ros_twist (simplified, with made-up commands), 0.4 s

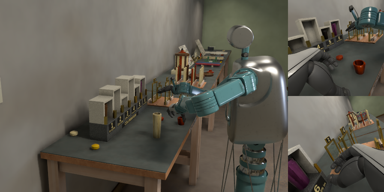R 630 -247 129, 93 1 -37, 1 -100 -1, 15, tips 15 32 124, 21 62 125, 5 62 125. L 423 98 73, -9 -56 -83, -88 44 -20, 65, tips 15 -7 125, 21 -87 125, 4 -87 126. Base. Camera 89 1712 612, 31 -92 -25, -95 -32 1

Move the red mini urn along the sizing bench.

right_twist: {linear: {x: -0.077, y: -0.015, z: 0.014}, angular: {x: 0.00, y: 0.00, z: 0.00}}
right_gripper: {position: 0.015}
right_thumb: {thumb_x: 0.000, thumb_y: 0.000, thumb_z: 0.000}
right_index: {index_x: 0.000, index_y: 0.000, index_z: 0.000}
right_middle: {middle_x: 0.000, middle_y: 0.000, middle_z: 0.000}
left_twist: {linear: {x: -0.003, y: -0.058, z: -0.031}, angular: {x: -0.47, y: 0.20, z: 0.50}}
left_gripper: {position: 0.065}
left_thumb: {thumb_x: 0.000, thumb_y: 0.000, thumb_z: 0.000}
left_index: {index_x: 0.000, index_y: 0.000, index_z: 0.000}
left_middle: {middle_x: 0.000, middle_y: 0.000, middle_z: 0.000}
cmd_vel: {linear: {x: 0.000, y: 0.000}, angular: {z: 0.000}}
